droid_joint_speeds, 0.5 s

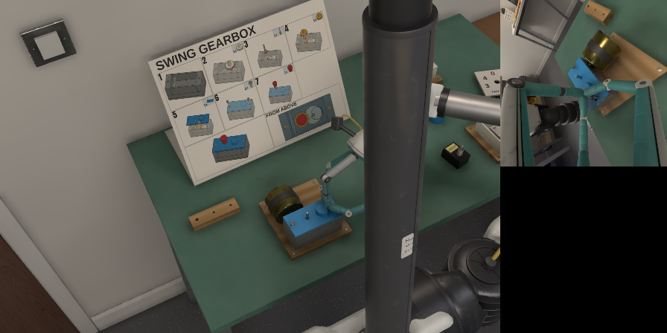R joints 100 81 -96 121 -48 65 -72, 389 -127 74, -14 73 -67, 12 -66 -74, 0, tips 0 -6 168, 6 3 168, -6 3 168. Torso joints 219. Base. Camera -141 218 1055, 57 -22 -79, -44 -89 -7

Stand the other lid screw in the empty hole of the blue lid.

[0.11, -0.16, 0.05, -0.05, -0.15, 0.22, 0.10, 0.94, 0.000, -0.023, 0.000, 0.018, 0.010, 0.000, -0.018, 0.010, -0.002, 0.000, 0.000, 0.000, 0.000]
